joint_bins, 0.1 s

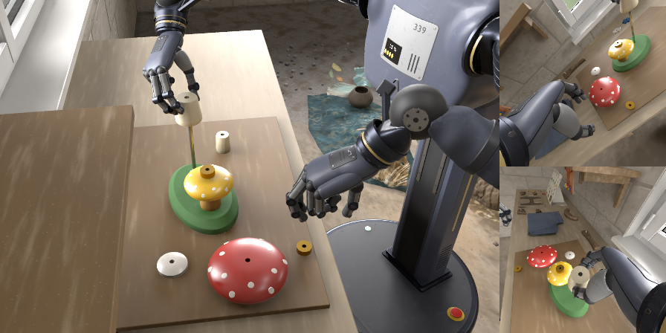R joints 110 57 -110 104 114 -41 22, 541 -149 237, -20 43 -88, 90 43 0, 38, tips 15 21 124, 23 74 125, 6 75 125, -10 43 56, -22 42 51. L joints 65 66 -51 126 75 -75 26, 471 220 215, 0 0 -100, -86 50 0, 54, tips 15 -12 124, 23 -81 125, 6 -81 126, -10 -40 66, -21 -39 59. Torso joints 624. Base. Camera 859 674 793, -38 -67 -64, -87 50 -1

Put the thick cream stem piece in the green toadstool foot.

124 128 127 128 125 132 127 62 128 128 128 128 128 128 128 128 128 128 128 128 128 128 128 128 128 128 128 128 128 128 145 128 128 128 128 128 128 128 128 128 128 128 128 128 128 128 128 128 128 128
